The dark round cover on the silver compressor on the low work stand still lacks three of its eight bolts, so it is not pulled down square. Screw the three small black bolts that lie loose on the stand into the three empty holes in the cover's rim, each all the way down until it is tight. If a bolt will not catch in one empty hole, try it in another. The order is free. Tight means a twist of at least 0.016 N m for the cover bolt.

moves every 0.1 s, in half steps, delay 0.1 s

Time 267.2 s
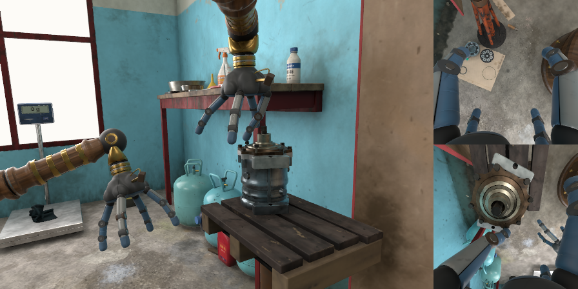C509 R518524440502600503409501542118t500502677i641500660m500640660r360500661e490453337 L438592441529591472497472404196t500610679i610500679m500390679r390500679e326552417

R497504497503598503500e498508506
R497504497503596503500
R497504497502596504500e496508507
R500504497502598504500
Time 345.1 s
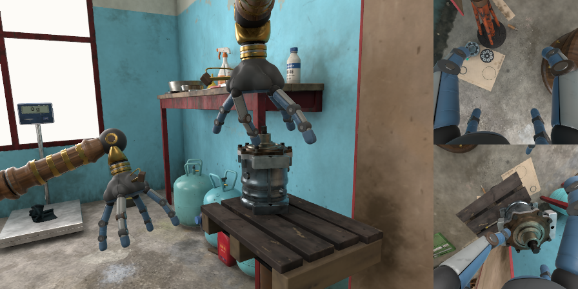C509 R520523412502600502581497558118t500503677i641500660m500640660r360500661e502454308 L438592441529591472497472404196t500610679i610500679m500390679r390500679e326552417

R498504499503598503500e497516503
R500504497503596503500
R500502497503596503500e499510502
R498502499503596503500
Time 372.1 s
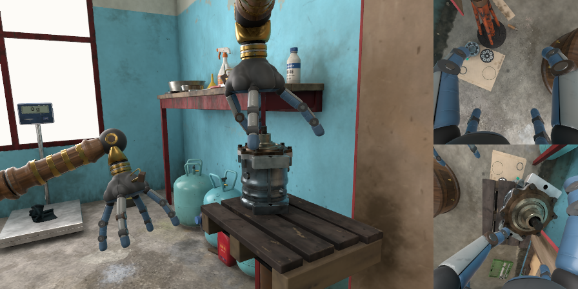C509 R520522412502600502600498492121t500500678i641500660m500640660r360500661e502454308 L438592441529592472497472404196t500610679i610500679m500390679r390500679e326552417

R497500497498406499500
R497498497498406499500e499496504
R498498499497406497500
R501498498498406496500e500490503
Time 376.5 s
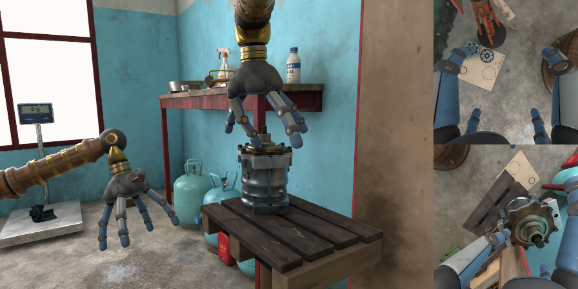C509 R520524412502600502594497534118t500503677i641500660m500640660r360500661e502455308 L438592441529591472497472404196t500610679i610500679m500390679r390500679e326552417

R498504499502594501500
R498504499502592501500e498506506
R497504497503592503500e502492501
R497502497503594503500
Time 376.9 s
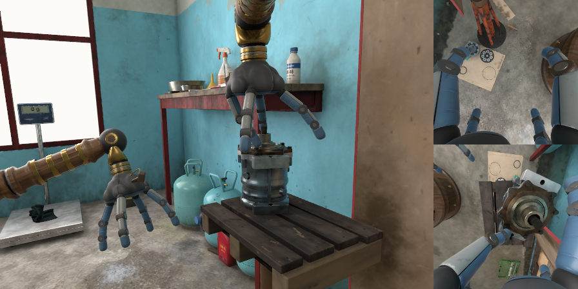C509 R520524412502600502593498464117t500504677i641500660m500640660r360500661e502456308 L438592441529591472497472404196t500610679i610500679m500390679r390500679e326551417

R500502497502584501500
R498502499502548501500
hold
hold
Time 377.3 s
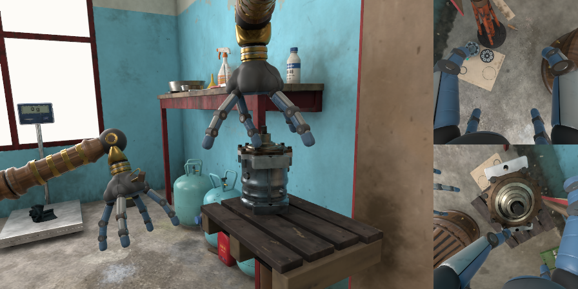C509 R520524412502600502560500420117t500503677i641500660m500640660r360500661e502457308 L438592440529591472497472404196t500610679i610500679m500390679r390500679e326552417

R497496497
R497490497500494500500
R498490499500460500500e500486503
R500494500498424499500e499488504
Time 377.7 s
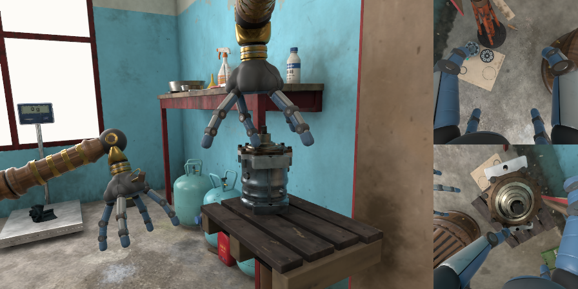C509 R520523412502600502561500421120t500501678i641500660m500640660r360500661e502457308 L438592441529592472497472404196t500610679i610500679m500390679r390500679e326552417

R500496497497408497500
R497500497498404499500e500492503
R498498499498404499500
R500496497498406499500
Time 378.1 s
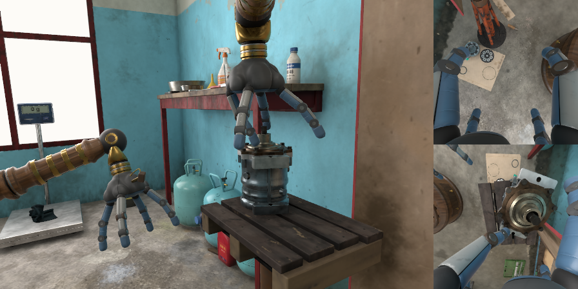C509 R520523412502600502597499474120t500500678i641500660m500640660r360500661e502454308 L438592441529592472497472404196t500610679i610500679m500390679r390500679e326552417

R500496500500406497500e499496504
R498500499498404496500
R498498499497404497500e499492502
R498500499498406499500
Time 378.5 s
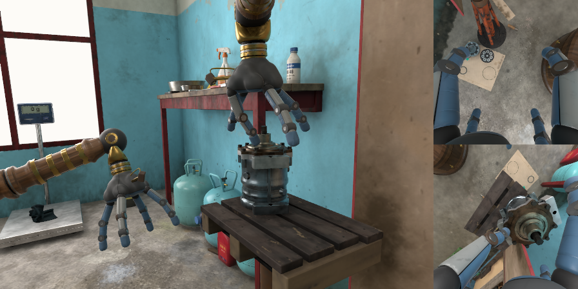C509 R520522412502600502589497545120t500500678i641500660m500640660r360500661e502452308 L438592441529591472497472404196t500610679i610500679m500390679r390500679e326551417

R501496498498406499500e499496504
R500498497497406497500
R497500497497406497500e499494502
R497502497498404499500
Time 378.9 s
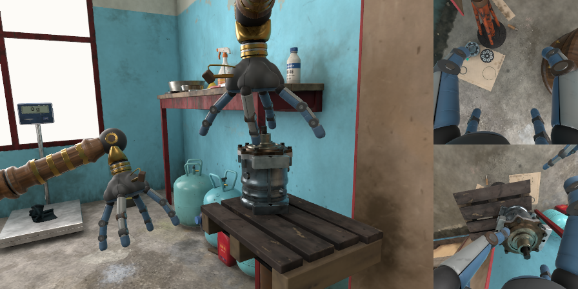C509 R520522412502600502536498593121t500500678i641500660m500640660r360500661e502451308 L438592441529591472497472404196t500610679i610500679m500390679r390500679e326551417

R501496498498406499500e499498504
R501496498500408497500
R498498499500408497500e500494500
R498500499497410497500
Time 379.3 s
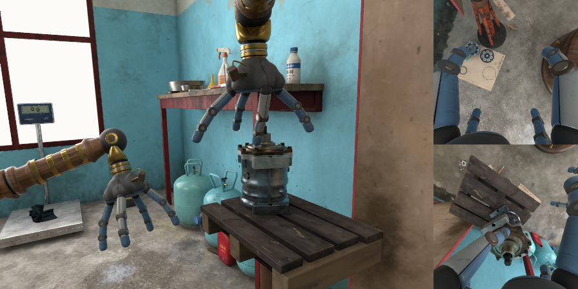C509 R520522412502600502465499594121t500500678i641500660m500640660r360500661e503450308 L438592441529591472497472404196t500610679i610500679m500390679r390500679e326551417

R500496497497410497500
R498498499498410499500e499498502
R498498499500410497500
R498498499500408497500e500496500
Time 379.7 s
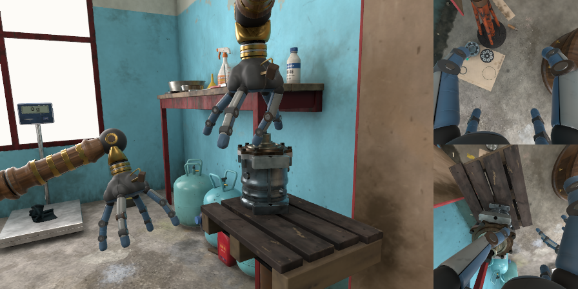C509 R520523412502600502413501549121t500500678i641500660m500640660r360500661e503449308 L438592441529591472497472404196t500610679i610500679m500390679r390500679e326552417

R500500497498408499500
R500498497497410497500e498500506
R498498499500410497500 Le503492500
R498498499500408497500e500496500
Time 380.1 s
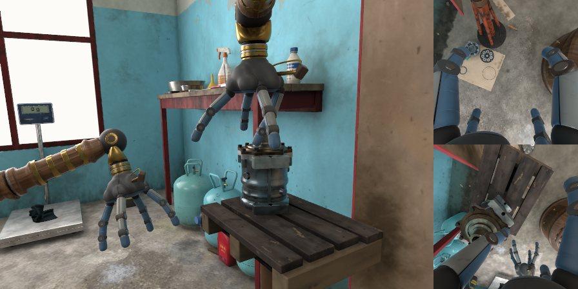C509 R520522412502600502402502481121t500500678i641500660m500640660r360500661e503448308 L438592441529591472497472404196t500610679i610500679m500390679r390500679e326551417

R500502497498418499500 Le504506501
R500502500498452499500
R498510499500494500500
R497512497502542501500
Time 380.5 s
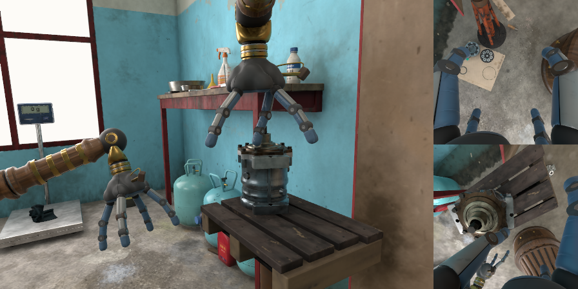C509 R520523412502600502428503431121t500500678i641500660m500640660r360500661e503447308 L438592441529591472497472404196t500610679i610500679m500390679r390500679e326551417

R498506496502578501500
R498506496502592501500e499510504
R498506496502594501500
R497506497503594503500e499508507
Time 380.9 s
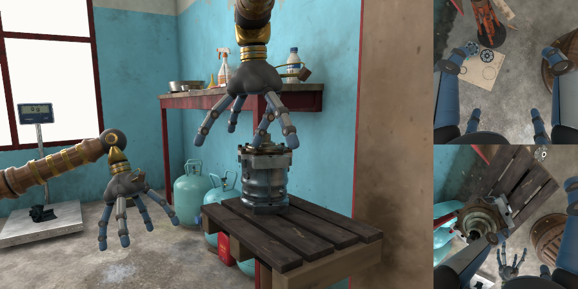C509 R520524412503600502404503472119t500502678i641500660m500640660r360500661e503449308 L438592441529591472497472404196t500610679i610500679m500390679r390500679e326551417

R498506499503594503500
R500506497503594503500
R500504497502594504500e499508502
R497504497502592504500
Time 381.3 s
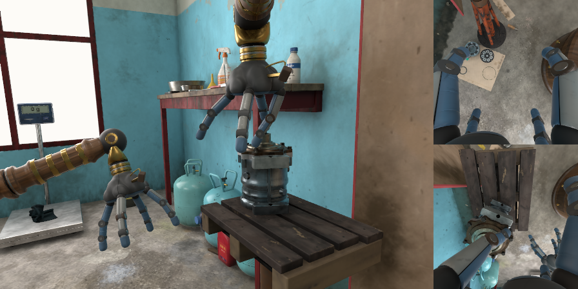C509 R520524412503600503409502541118t500503677i641500660m500640660r360500661e503450307 L438592440529591472497472404196t500610679i610500679m500390679r390500679e326551417

R497504497500592503500
R497504497502596501500e498508509
R498504499502598501500
R498504499503596503500e499508502
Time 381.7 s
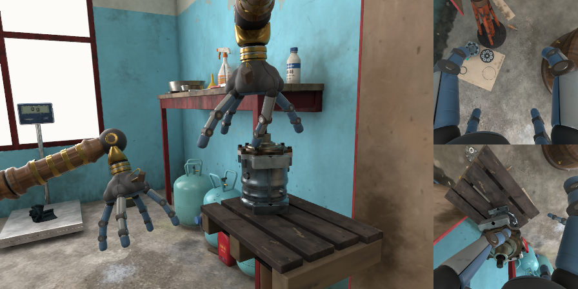C509 R520524412503600502458499591118t500503677i641500660m500640660r360500661e502451308 L438592440529591472497472404196t500610679i610500679m500390679r390500679e326551417

R500504497503596503500
R500504497503596503500e499510504
R498504499503598503500
R498504499502598501500e498508506
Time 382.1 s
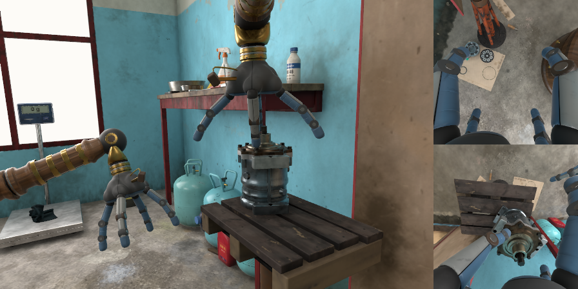C509 R520524412503600502529497596118t500503677i641500660m500640660r360500661e502452308 L438592440529591472497472404196t500610679i610500679m500390679r390500679e326552417

R498504499500596503500
R500504497503596503500
R500504497503596503500e499510502
R500504497503598503500
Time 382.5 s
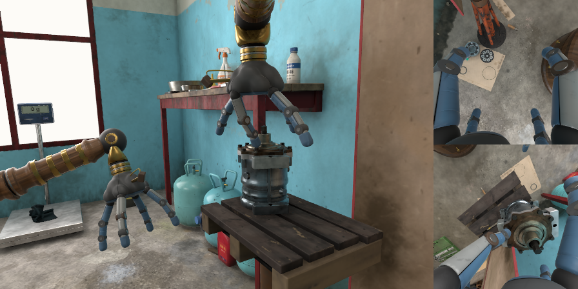C509 R520524412502600501580498559118t500503677i641500660m500640660r360500661e502454308 L438592441529591472497472404196t500610679i610500679m500390679r390500679e326552417

R500504497502598501500
R500504497502596501500e497512503
R498504499503596503500
R498504496503598503500e499514502
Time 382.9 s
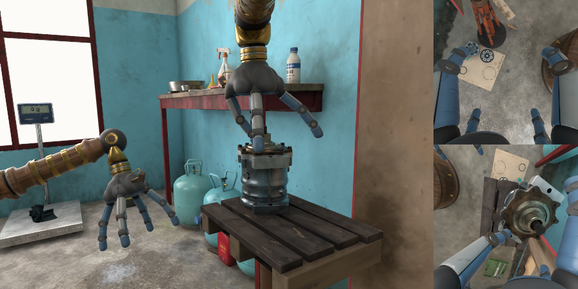C509 R520524412502600502598498481117t500503677i641500660m500640660r360500661e502455308 L438592441529591472497472404196t500610679i610500679m500390679r390500679e326552417

R498504496503598503500
R500504497502582501500
R497504497502544501500
R497504497500512500500
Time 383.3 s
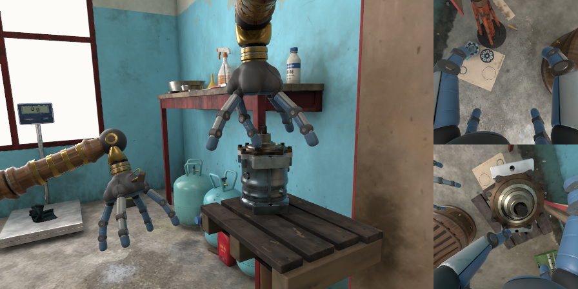C509 R520524412502600502568500427117t500504676i641500660m500640660r360500661e502458308 L438592441529591472497472404196t500610679i610500679m500390679r390500679e326552417

hold
hold
R498496499
R498490499500494500500
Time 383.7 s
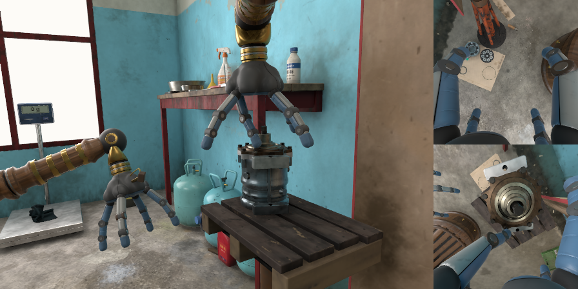C509 R520524412502600502560501420117t500504676i641500660m500640660r360500661e502459308 L438592441529591472497472404196t500610679i610500679m500390679r390500679e326552417

R498490499500460500500e502482504
R500494497498424499500e502478504
R500496497498408499500
R498498499498404499500
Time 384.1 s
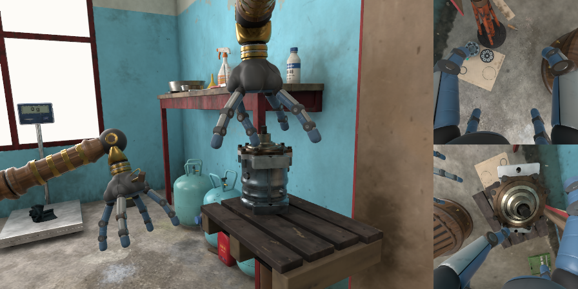C509 R520523412502600502581500441120t500500678i641500660m500640660r360500661e502455308 L438592440529591472497472404196t500610679i610500679m500390679r390500679e326552417

R498498499498404499500e499494504
R498498499498406496500
R500498497498406496500e500492503
R497500497498404499500
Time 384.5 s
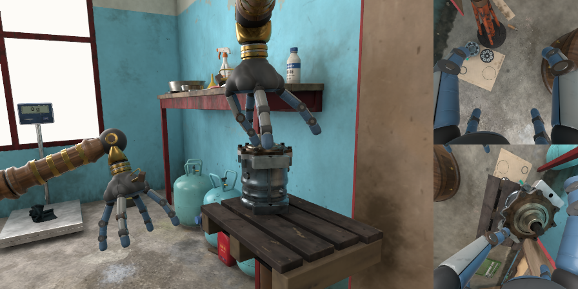C509 R520523412502600502599498510120t500500678i641500660m500640660r360500661e502454308 L438592441529591472497472404196t500610679i610500679m500390679r390500679e326551417

R498498499498404499500e499496504
R498498499498406499500
R500498497497406497500e499494504
R500498497497406497500
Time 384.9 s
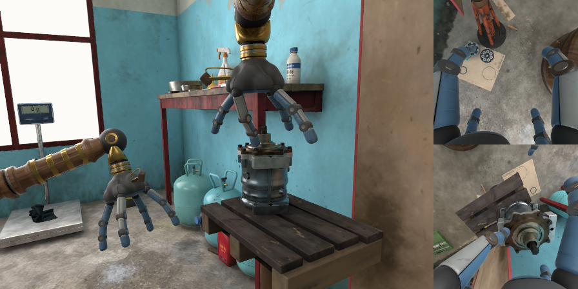C509 R520523412502600502567497574120t500500678i641500660m500640660r360500661e502453308 L438592441529591472497472404196t500610679i610500679m500390679r390500679e326551417

R500496500498406499500e499494504
R498498499498406499500
R500498497498404496500e500494500
R500500497498404496500
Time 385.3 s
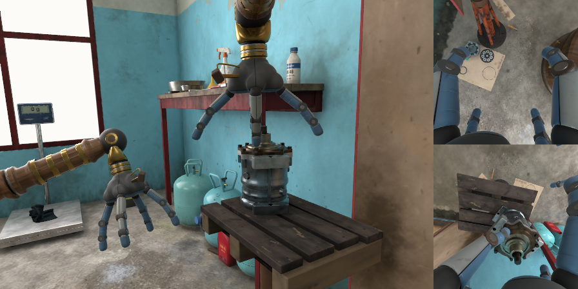C509 R520523412502600502500498600120t500500678i641500660m500640660r360500661e502451308 L438592441529591472497472404196t500610679i610500679m500390679r390500679e326551417

R498498499498406499500e499494507
R498498499498408499500
R498498499500410497500
R500500497498410499500e499500504
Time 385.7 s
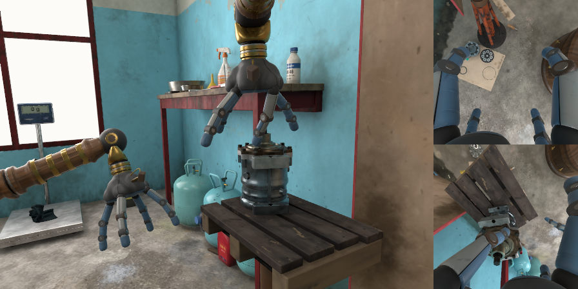C509 R520523412502600502433500575120t500500678i641500660m500640660r360500661e503450308 L438592441529591472497472404196t500610679i610500679m500390679r390500679e326551417

R500498497497408497500 Le503504503
R498498499498408496500e500494500
R498498499500410497500 Le504504501
R501494498498410499500
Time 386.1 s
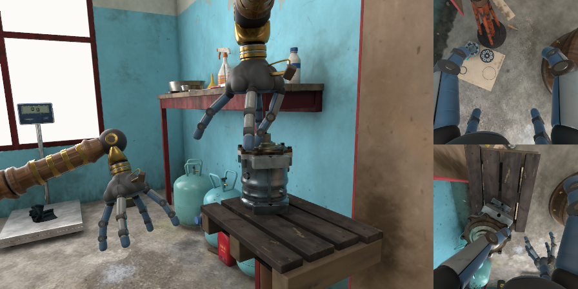C509 R520523412503600502401502514120t500500678i641500660m500640660r360500661e503449307 L438593440529592472497472404196t500610679i610500679m500390679r390500679e326552417

R500498497498410499500
R498502499498408499500e499504502
R498500499500420497500
R498504499500456497500
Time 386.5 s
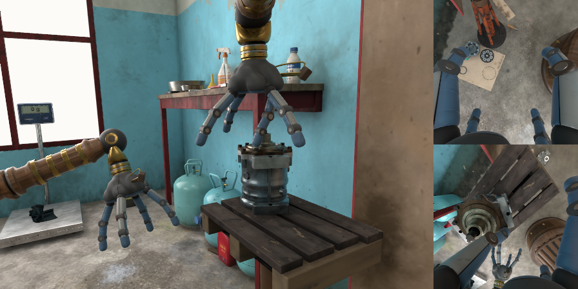C509 R520523412502600502416503446120t500500678i641500660m500640660r360500661e503448307 L438592441529592472497472404196t500610679i610500679m500390679r390500679e326552417

R500510497500500500500
R500508497502546501500e499504504
R498506499502580501500
R497504497502592501500
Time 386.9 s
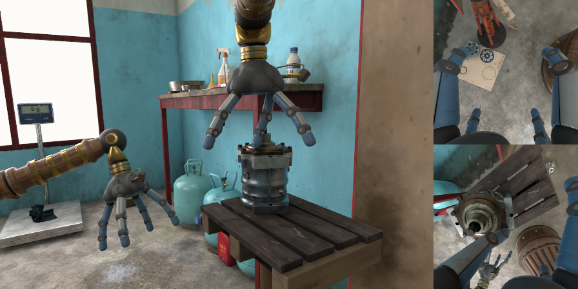C509 R520524412502600503418503442120t500501678i641500660m500640660r360500661e503449307 L438592441529591472497472404196t500610679i610500679m500390679r390500679e326552417

R498504496502594504500e499510504
R500504497502594504500
R500504497502594501500e498510506
R497504497502594501500e499506504
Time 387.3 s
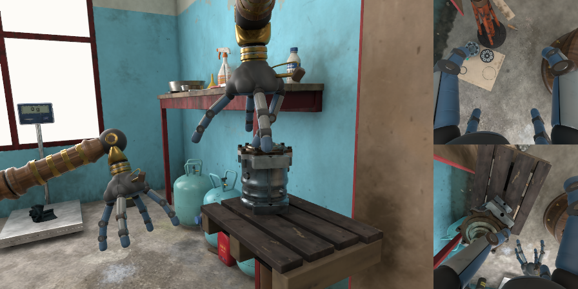C509 R520524412502600502400502508119t500502677i641500660m500640660r360500661e503450307 L438592441529591472497472404196t500610679i610500679m500390679r390500679e326552417

R497504497503594503500 Le503502503
R497504497502594504500
R498504499502594504500
R500504497502594501500e498514506
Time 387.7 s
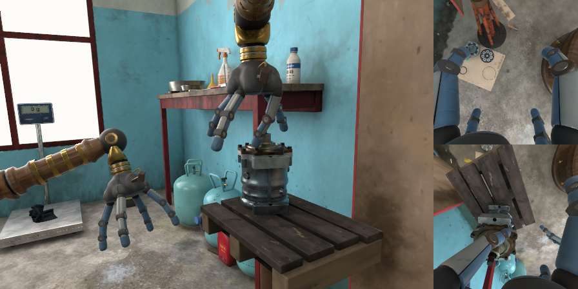C509 R520524412502600502430500571119t500502677i641500660m500640660r360500661e503450307 L438592441529591472497472404196t500610679i610500679m500390679r390500679e326551417

R498504499502596501500
R498504499503596503500e499506504
R498504499503596503500
R498504499502598501500
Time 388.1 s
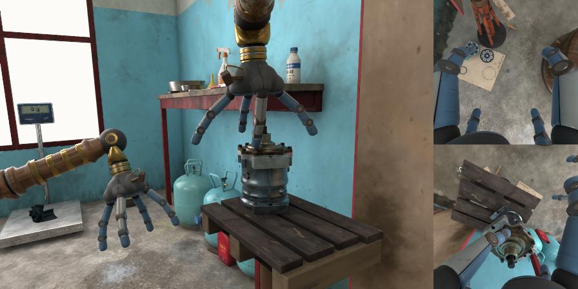C509 R520524412503600502494498600118t500503677i641500660m500640660r360500661e502452308 L438592441529592472497472404196t500610679i610500679m500390679r390500679e326551417

R498504499500598503500e496510507
R497504497503596503500
R498504499503596503500e499508502
R500504497503596503500
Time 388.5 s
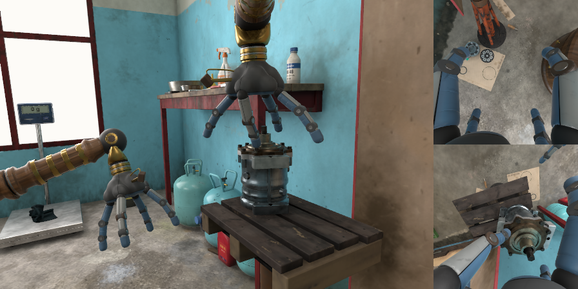C509 R520524412503600502563497578118t500503677i641500660m500640660r360500661e502454308 L438592441529591472497472404196t500610679i610500679m500390679r390500679e326552417

R500504497502598501500
R497504497500598503500e496514507
R497504497502596504500
R498502499503596503500e499510502
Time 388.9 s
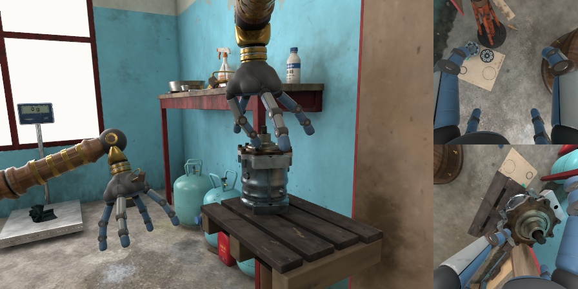C509 R520524412502600501599498515117t500503677i641500660m500640660r360500661e502455308 L438592441529591472497472404196t500610679i610500679m500390679r390500679e326551417

R500502497502596501500
R500502497502594501500e499504502
R497502497502592501500e500494500
R497502497502580501500
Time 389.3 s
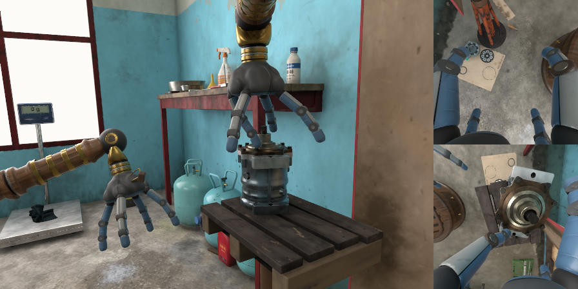C509 R520524412502600502589499454117t500503677i641500660m500640660r360500661e502457308 L438592440529591472497472404196t500610679i610500679m500390679r390500679e326552417

R497502497502544501500
hold
R498502499500502500500
hold
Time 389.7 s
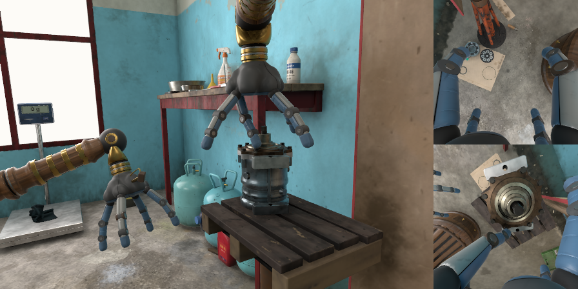C509 R520524412502600502560501420117t500503677i641500660m500640660r360500661e502456308 L438592440529591472497472404196t500610679i610500679m500390679r390500679e326552417

R498500499
R498494499
R498490499500488500500
R497490497498452499500e499492504
